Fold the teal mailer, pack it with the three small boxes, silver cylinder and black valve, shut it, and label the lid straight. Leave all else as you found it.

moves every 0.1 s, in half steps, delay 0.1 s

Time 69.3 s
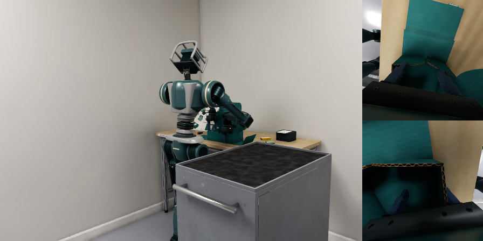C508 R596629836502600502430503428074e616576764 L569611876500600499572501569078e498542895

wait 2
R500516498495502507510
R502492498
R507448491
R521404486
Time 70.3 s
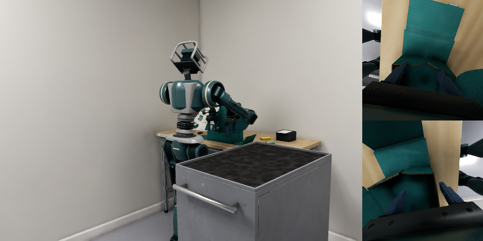C508 R605607828500600501430500429084e626566756 L569611876499600499572501569078e498542895

R617490448
R622502454500496500460
R607508461498486500460
R585508469498472500460
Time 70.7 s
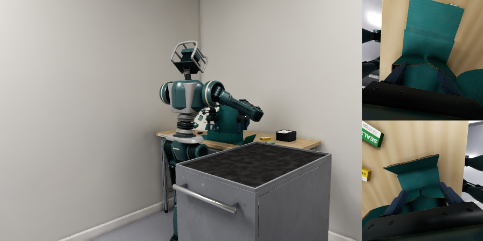C508 R626604818500600501430500428081e630562744 L569611876499600499572501569078e498542895

R556508480500456500460e512476475
R533508487500442500460
R519508492500432498460
R515508492500430498460
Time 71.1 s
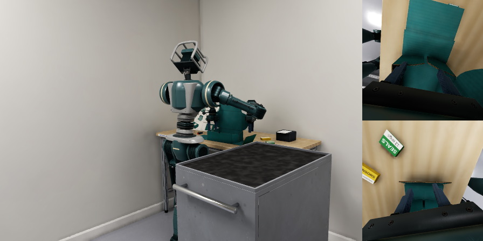C508 R638605812500600500455500411045e632557738 L569611876499600499572501569078e498542895

R513508493500430500464
R515506492500430500500
R516508494500430500500
R516508494500430500500
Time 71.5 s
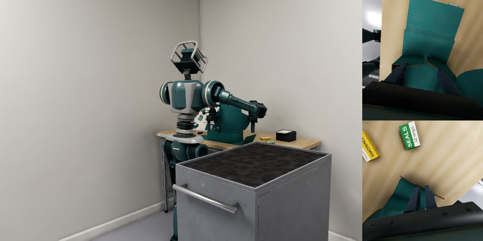C508 R641606810500600500505500400009e633555736 L569611876499600499572501569078e498542895

R513508493500430500500
R513512493500432500500
R506532501500444500500
R497554510498458500500e497510510
